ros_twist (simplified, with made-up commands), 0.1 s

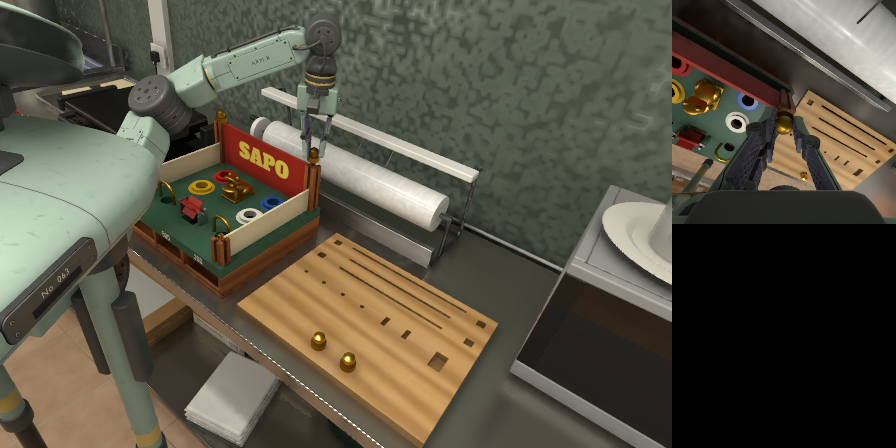R 626 -314 249, 0 0 -100, 4 -100 0, 21. Base. Camera -261 -468 704, 80 7 -59, 17 -98 11

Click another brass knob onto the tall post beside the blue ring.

twist: {linear: {x: 0.000, y: 0.000, z: -0.020}, angular: {x: 0.00, y: 0.00, z: 0.00}}
gripper: {position: 0.010}
cmd_vel: {linear: {x: 0.000, y: 0.000}, angular: {z: 0.00}}
